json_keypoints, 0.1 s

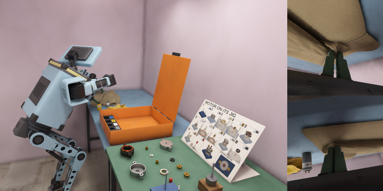R 380 54 31, 74 -13 -66, 17 99 0, 3. L 617 378 34, 60 2 -80, -4 100 0, 6. Base. Camera -454 -1606 642, 62 73 -28, 77 -64 5
{"right": {"points": [291.5, 70.1, 110.1, 378.4, 42.9, 31.2, 382.4, 65.9, 31.1]}, "left": {"points": [545.3, 375.3, 130.3, 616.9, 391.1, 34.4, 617.9, 364.7, 34.4]}, "base": [0.0, 0.0, 0.000]}

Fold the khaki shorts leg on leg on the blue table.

{"right": {"points": [283.0, 70.9, 111.9, 369.5, 47.7, 31.3, 372.4, 67.7, 31.2]}, "left": {"points": [543.2, 375.6, 130.7, 613.1, 391.8, 33.6, 614.1, 365.1, 33.5]}, "base": [-0.1, 0.2, 0.000]}
